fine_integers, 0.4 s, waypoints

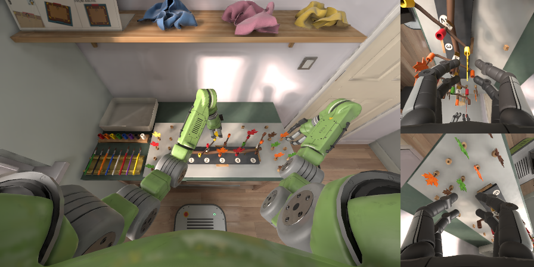R 488 -505 1024, 13 17 -98, -81 59 0, 34, tips 19 -25 146, 18 25 147, -18 25 146, -18 -25 146. L 513 -97 1035, 0 -28 -96, 100 0 0, 27, tips 19 21 147, 18 -21 146, -18 -22 146, -18 21 146. Base. Head 0 57. Camera 104 -3 1654, 54 0 -84, 0 -100 0
48777,-50467,102412,-13334,26281,1408,3362,1870,-2462,14640,1842,2500,14680,-1842,2477,14626,-1842,-2461,14628,51279,-9659,103453,20717,20654,-2969,2661,1857,2142,14672,1842,-2119,14645,-1842,-2158,14627,-1842,2120,14631,0,0,0,2,9954

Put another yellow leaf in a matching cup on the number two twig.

48760,-50471,102416,-13336,26284,1397,3380,1868,-2477,14643,1842,2516,14661,-1842,2511,14635,-1842,-2494,14636,50831,-5069,107851,20967,20308,-3252,2696,1859,2183,14716,1842,-2194,14677,-1842,-2170,14623,-1842,2132,14628,-8,5,-1,-14,9956
